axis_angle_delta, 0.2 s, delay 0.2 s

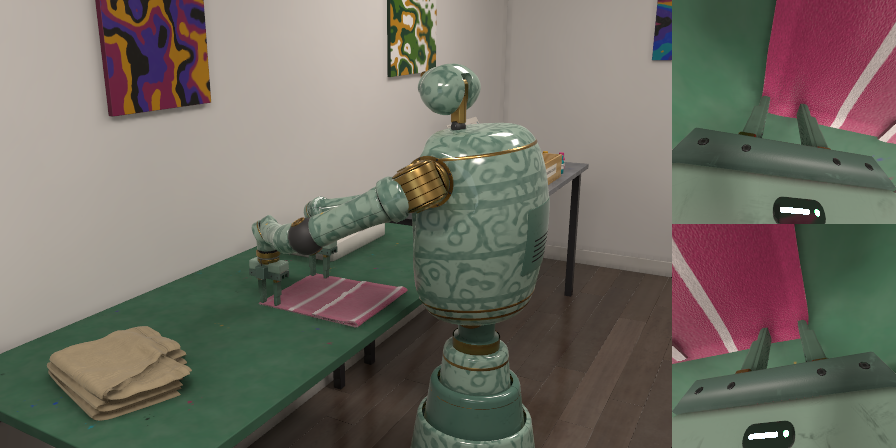R 571 -110 16, 1 1 -100, 100 -1 1, 39. L 575 150 15, 0 2 -100, -100 0 0, 39. Base. Camera -576 1626 764, 51 -82 -27, -85 -52 -3

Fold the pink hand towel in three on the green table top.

right position: -0.3 0.0 -0.4; gripper: 3.5
left position: -0.3 0.0 -0.3; rotation: 0.31 0.95 0.09 0.1; gripper: 3.4
base: 0.0 0.0 0.0
